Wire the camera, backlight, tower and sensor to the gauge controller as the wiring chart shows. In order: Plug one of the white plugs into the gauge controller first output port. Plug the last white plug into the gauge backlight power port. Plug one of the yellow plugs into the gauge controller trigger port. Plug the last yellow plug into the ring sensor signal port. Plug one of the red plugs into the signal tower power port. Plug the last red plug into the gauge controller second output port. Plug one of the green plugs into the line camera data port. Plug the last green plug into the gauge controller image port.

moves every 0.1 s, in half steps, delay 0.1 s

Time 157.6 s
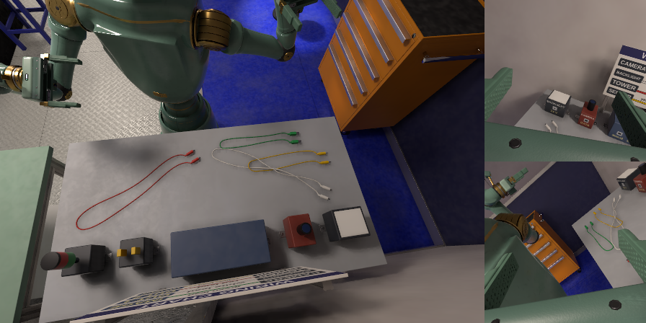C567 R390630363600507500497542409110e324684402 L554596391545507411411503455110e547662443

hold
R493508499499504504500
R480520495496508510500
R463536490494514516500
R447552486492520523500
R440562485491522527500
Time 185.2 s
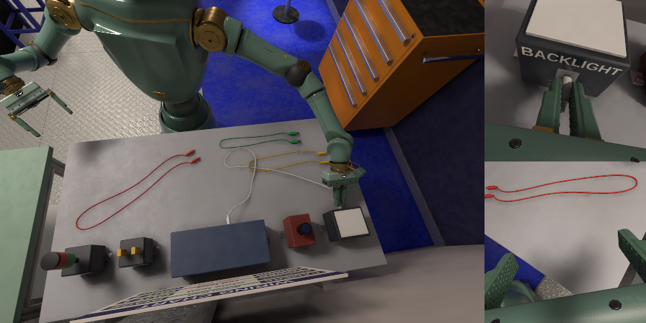C567 R349669353563557448436500423110e302677441 L598698294513558420401501484010e554648398

L502500483
L501500484
hold
L500500497
L499500504
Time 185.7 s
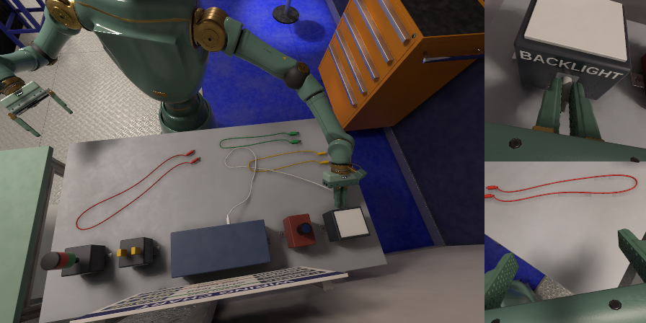C567 R349669353563557448436500423110e302677441 L598698293513558420401500485010e554649397

hold
L497498503
hold
hold
L497498503500502500507
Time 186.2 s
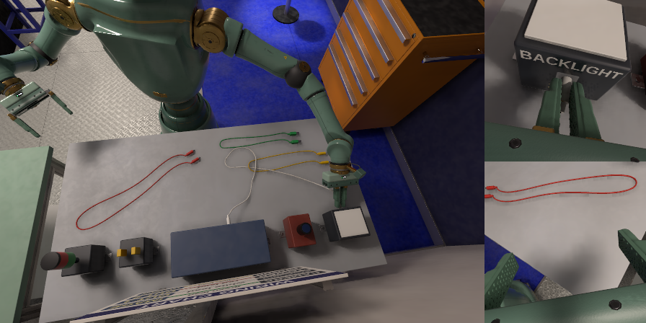C567 R349669353563557448436500423110e302677441 L598698293513557419401501484010e554648398

hold
L497498503500502500513
hold
L499498504500500500509
L500490511499498501500
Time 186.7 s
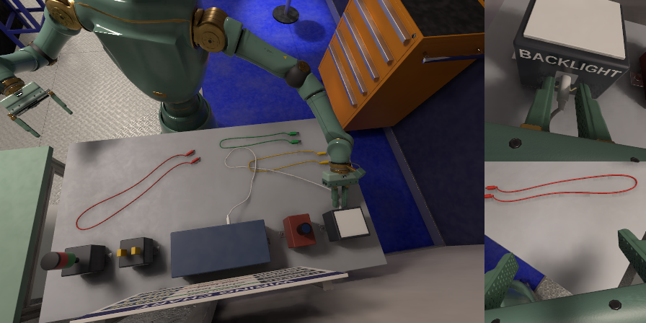C567 R349669353563557448436500423110e302677441 L598698294513557419401501485033e554648398

L501478523497498500500
L500472527496498499500
L497474524496498499500
L497476521496498499500
L497478524496498499500
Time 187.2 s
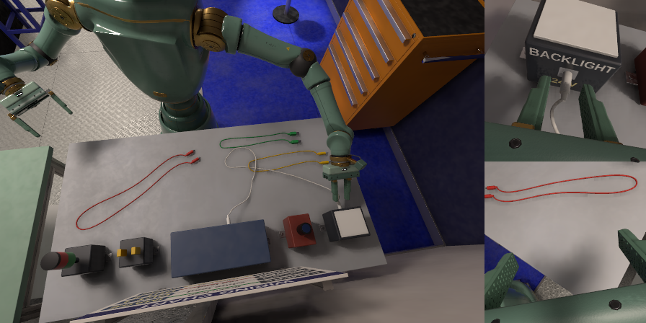C567 R349669353563557448436500423110e302677441 L597693299514554417401501483033e558640407

L498476526496498499500
L507488531487492496500
L513504536476486491500
L516512536470484491500
L511510529467482491500
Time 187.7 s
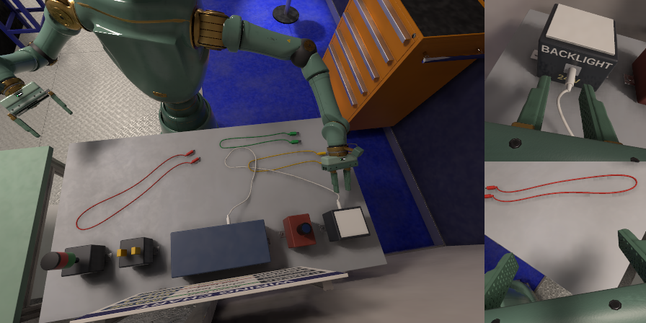C567 R349669353563557448436500423110e302677441 L599691307523542412403502476033e558645419

L507504525470480494500
L504498525476480497500
L502494524480476498500
L501492520484474499500
L498494520492470500500
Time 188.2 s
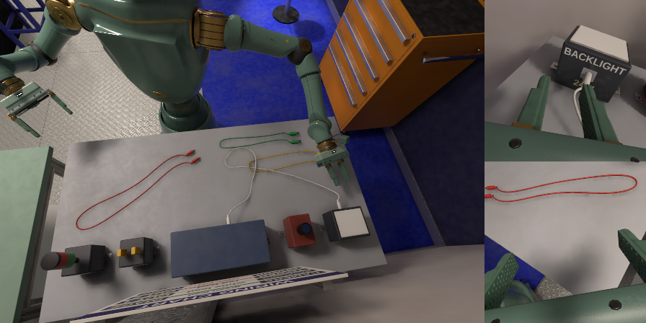C567 R349669353563557448436500423110e302677441 L600691314542520411410498457033e558645424

L495496520494466503500
L490498523499464507500e499504504
L487500523502464510500e497514500
L484504526503464511500
L483508528505466513500
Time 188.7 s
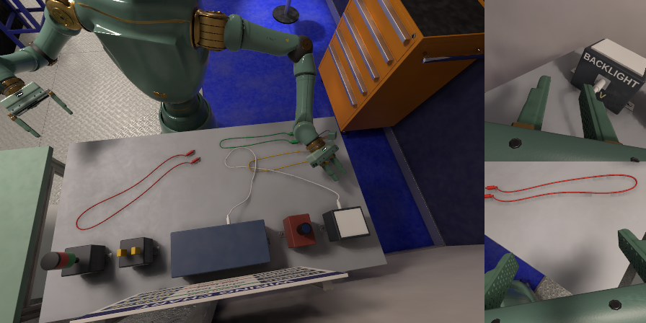C567 R349669353563557448436500423110e302677441 L598690320566521428428492431033e557646424

L481508529506466514500
L478506529508466515500
L478506529508466515500
L477506528506466517500
L476506529506466517500
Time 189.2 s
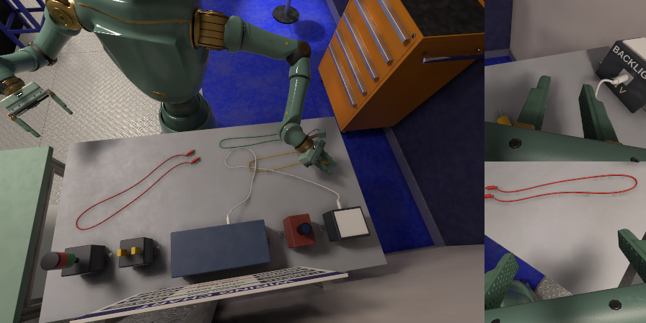C567 R349669353563557448436500423110e302677441 L593693328581535454454490412033e556651421

L476506529509468517500e495516476
L476506526509468517500
L475506524509466517500
L475508524510464515500
L475508524512466514500
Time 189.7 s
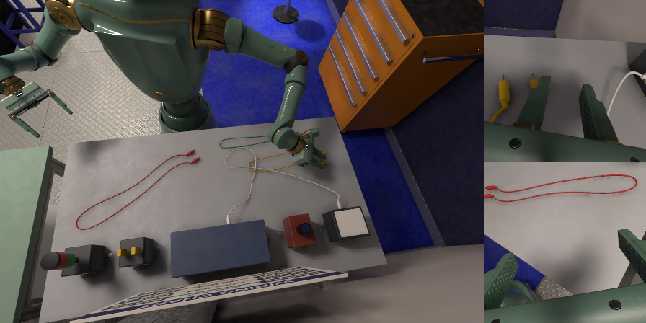C567 R349669353563557448436500423110e302677441 L586695336585550483484493401033e554657414

L478508518509472511500
L483508512506478508500
L492504506504488504500
L497500503
L499500501
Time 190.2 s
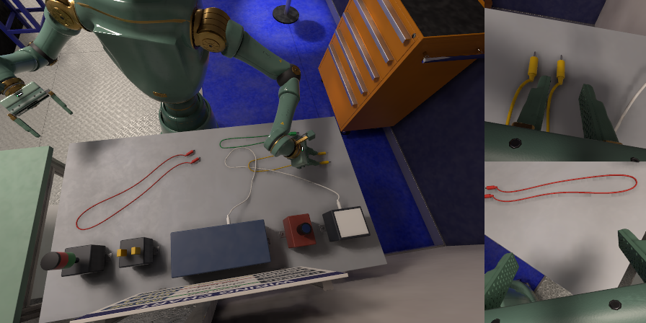C567 R349669353563557448436500423110e302677441 L581697339582557503504500400033e550664409

hold
L503500500
L520510502
L544522505500502500500
L554528506
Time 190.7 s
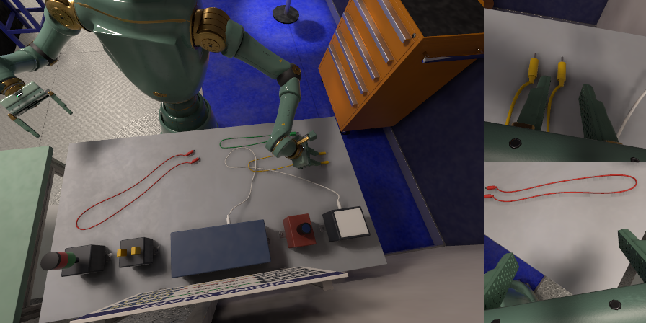C567 R349669353563557448436500423110e302677441 L586699340582557503503500400033e551661410

L551528506500504500500
L540530504
L527532503
L516528501
L506522500
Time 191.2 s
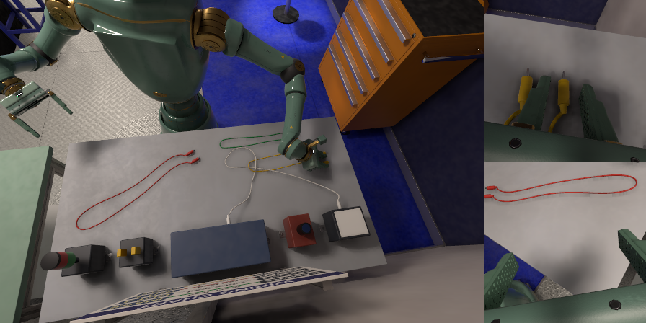C567 R349669353563557448436500423110e302677441 L595708341582557502502500400033e553659410

L500512500
L499510501
hold
hold
L499504501499500504500
L499500501499500504467
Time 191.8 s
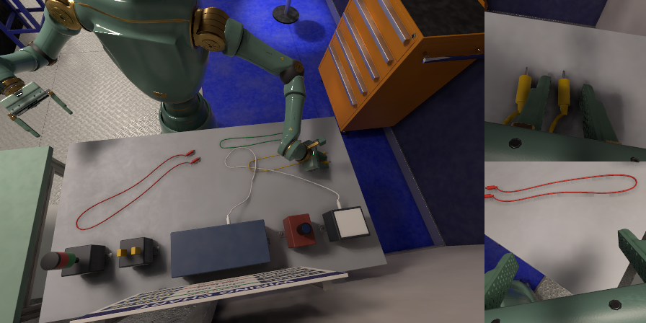C567 R349669353563557448436500423110e302677441 L596708341583556502501501400033e553659410

L499498501
hold
hold
hold
hold
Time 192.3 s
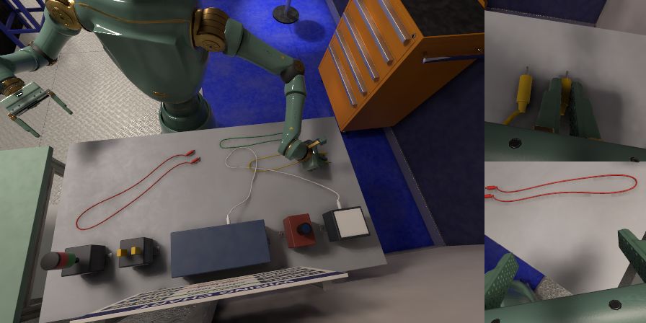C567 R349669353563557448436500423110e302677441 L595708341582557501501500400010e553659410

L500484500500506500500
L497468497500514500500
L480450489500522500500
L457442479500530500500
L429452470500530500500
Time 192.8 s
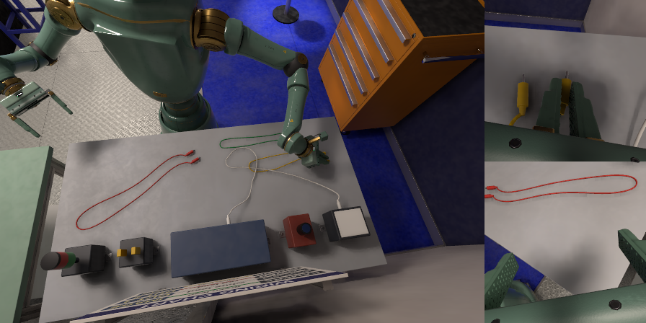C567 R349669353563557448436500423110e302677441 L591698338581558488485500401010e555653416

L409468465500526500500
L401476460500526500500
L398480460500526500500
L395480460500526500500
L395480460500526500500
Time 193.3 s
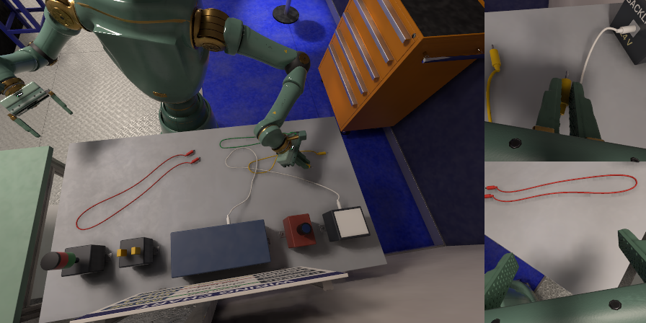C567 R349669353563557448436500423110e302677441 L564691328576557469462500408010e556651409

L398482460499526501500
L396484459499526501500
L394486459501528501500
L391486459500528500500
L391490459497528500500
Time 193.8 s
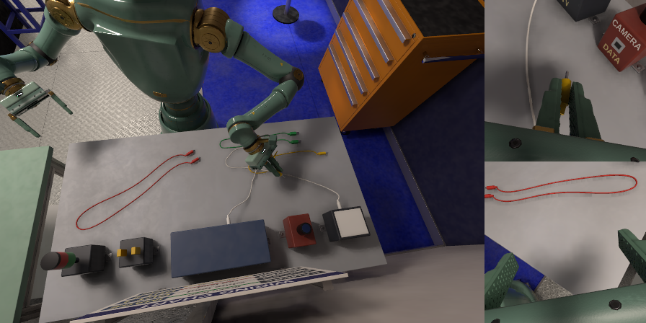C567 R349669353563557448436500423110e302677441 L537687318566558452441501419010e548662398

L391494459497528500500
L392496460499528501500
L394498462499528501500
L394502462500526500500
L392504460500526500500
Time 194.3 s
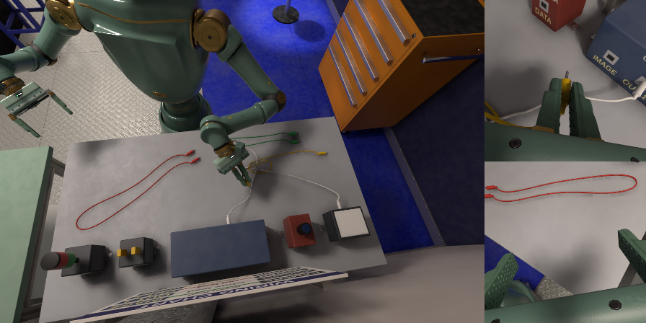C567 R349669353563557448436500423110e302677441 L508687308552558437423500436010e533675385

L392506460499528501500
L392510463497528500500
L392510463497528500500
L392510463500528500500
L395512460500528500500
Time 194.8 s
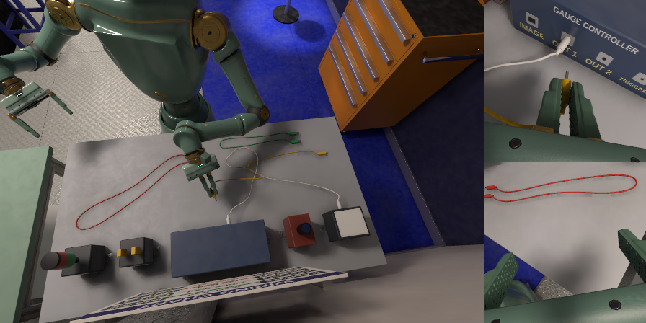C567 R349669353563557448436500423110e302677441 L479690297536557426410501457010e519679373

L404516457499530501500
L426524448499532501500
L454530441499530501500
L480526448500524503500
L497518465501518501500
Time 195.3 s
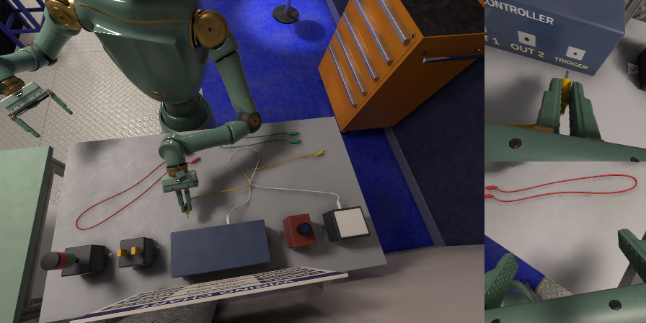C567 R349669353563557448436500423110e302677441 L462696284516557420402500480010e514674365

L502508483
hold
hold
L502502491
L505504483
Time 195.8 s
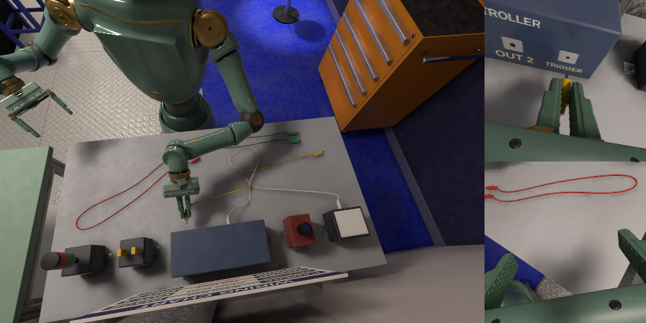C567 R349669353563557448436500423110e302677441 L462697281513558419401500484010e515672364

L505504480
L505502483
L502500489
hold
hold
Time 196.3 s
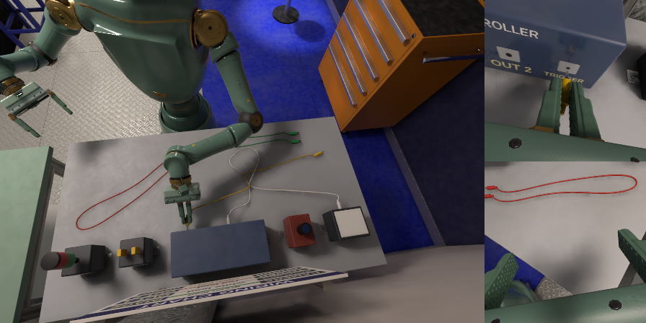C567 R349669353563557448436500423110e302677441 L463698277513558419401500484010e514671363

L500498503
hold
L500500497
L501504493
L500506492
L501504490
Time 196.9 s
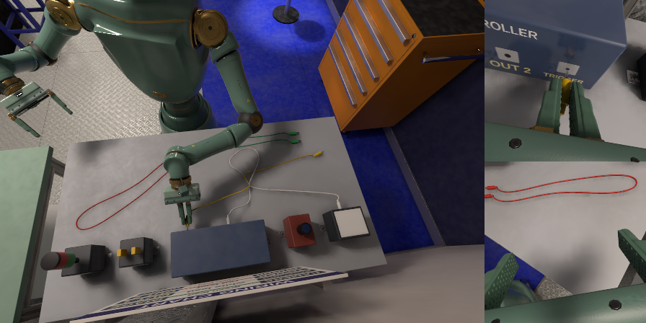C567 R349669353563557448436500423110e302677441 L463699276513558420401500484010e514671363

L502500489
L502498486
L502498486497500500500
hold
hold
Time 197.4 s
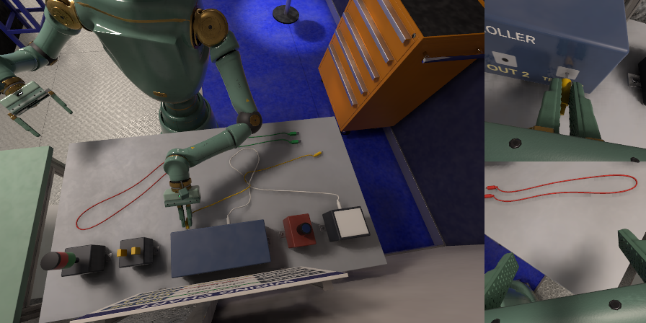C567 R349669353563557448436500423110e302677441 L463699274513557419401500484010e513671362

hold
L501500493
L502500486
L502500483
L504500481
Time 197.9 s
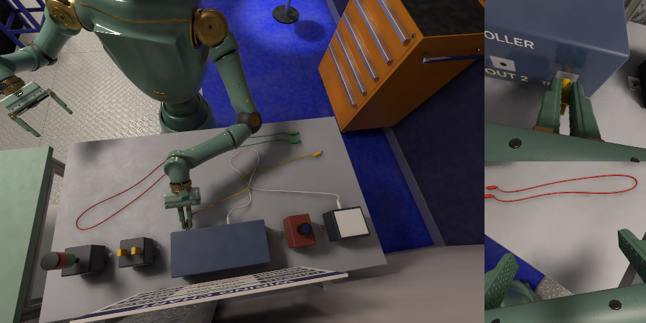C567 R349669353563557448436500423110e302677441 L464699273513558420401500484010e513670362

hold
hold
L501500499
L500500506
L499500507
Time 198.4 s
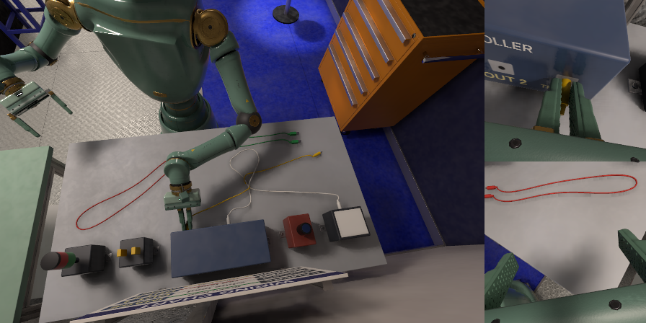C567 R349669353563557448436500423110e302677441 L464699272513557419401500484010e513670362

hold
hold
R517504488500498500489 L497500506501500501507
R534510472500494500469 L497500506501500501513
R551514454500490500500
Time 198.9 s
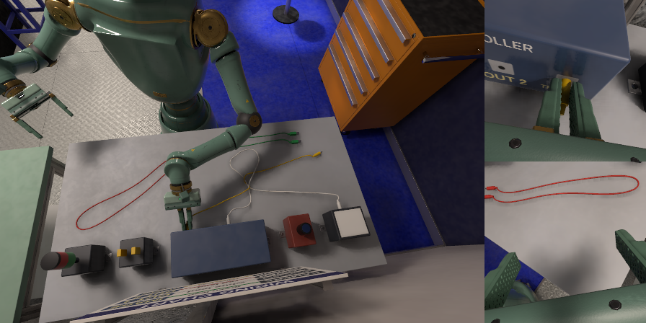C567 R352671350564557449438500422079e303678437 L463699273512557419401500484023e513671362

R564518442499488501484 L502498504500500500510
R571520435499488501500e531516414 L500490508
R574520435500488500487e542518413 L501478520500496500500
R574520435500488500500e545514416 L499458537500492500500
R571520435497488500491e546508420 L496444551500490500500
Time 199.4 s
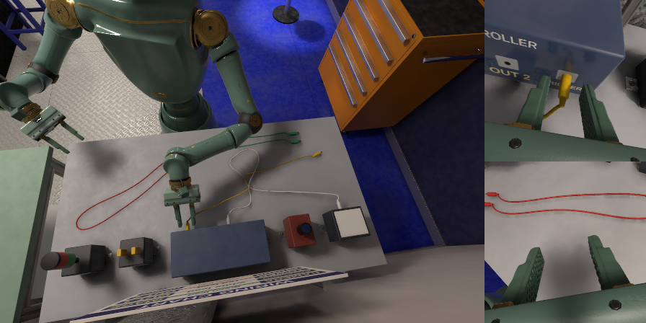C567 R370676333570558457447501415050e311681415 L463694277515557419402499482033e514671363

R571520435497486500500e551504424 L505434559500488500500
R571520435499488501494 L514428565501484499500
R574520435499488501500 L521426569501482499500
R573522436500488500500 L524428568499484499500
R571522435500488500500 L523440557499488499500
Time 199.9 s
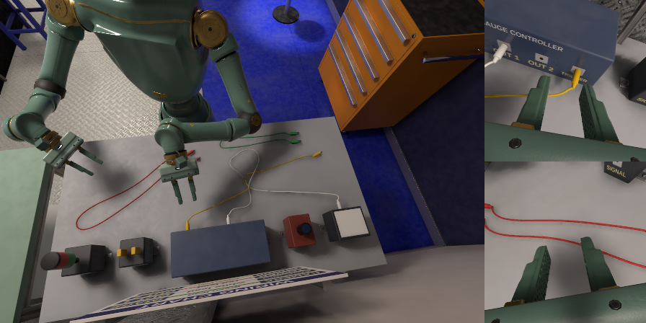C567 R389683315575558466459501409035e325680395 L467676295525557422405499470033e513675365

R570520436499488501500 L517456540500490500500
R556516448497490500500 L509476519
R540510463497494500500 L502492507
R520504481 L500498503
hold
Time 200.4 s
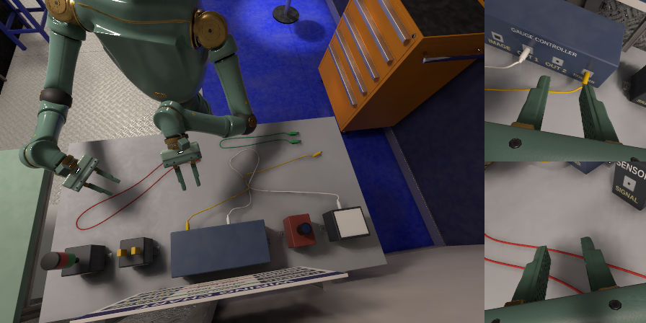C567 R402687303577557472466500406035e337675383 L469670300528557423406499466033e509678366

hold
R500498500500500500500
hold
R501500501
Re506506503
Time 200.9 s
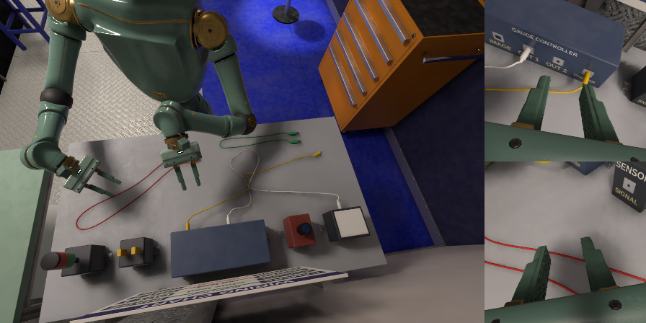C567 R402687302577557472466500406035e337675383 L469670300528557423406499465033e509678366

hold
L499498501
hold
hold
hold
B500502503
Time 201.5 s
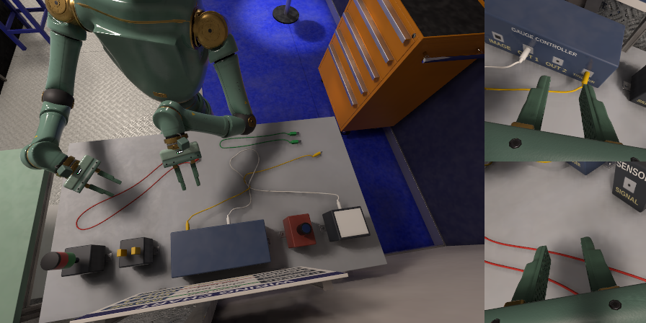C567 R402687303577557472466500406035e337676383 L469670300528557423406499465033e509678366

B499507511
B499515522
B498523534
B496530545
B495537554
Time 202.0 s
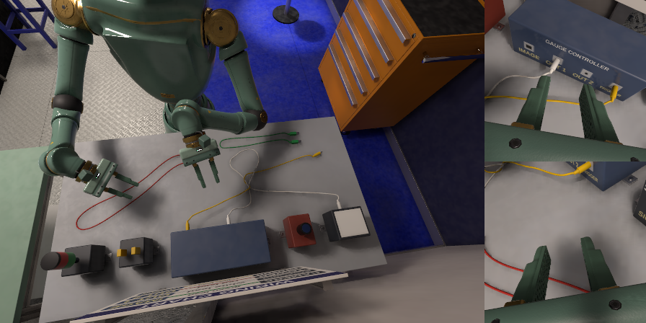C567 R426687300580557480475500403035e354676374 L493670304536557426410500456033e526678374

B495542563
B494547570
B493550574
B492552577
B492553579
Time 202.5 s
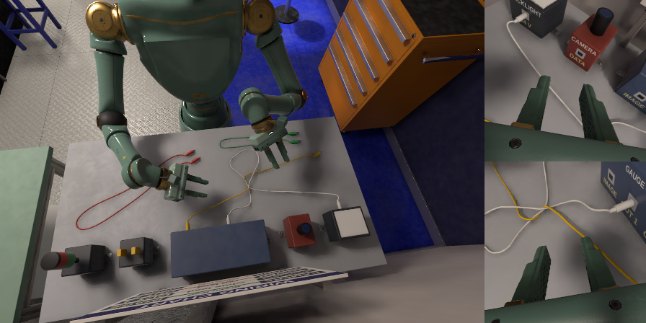C567 R491687307582557501501500400035e402676359 L554670328554557438425500434033e568678404

B493552577
B493550574
B494547570
B495542563
B495537555
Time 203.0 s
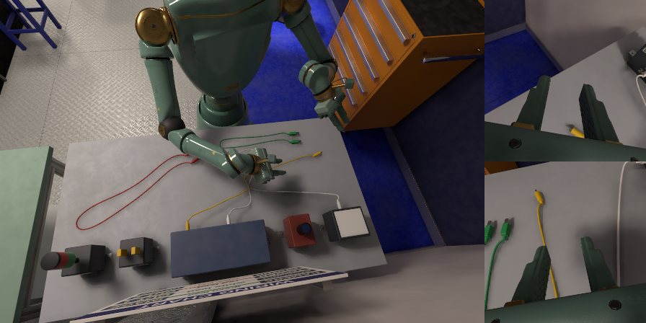C567 R553687330579557523528500404035e453676357 L608670368568557454445499417033e601678445

B496531545
B498523534
R496498499 B499515522
B499507511
hold
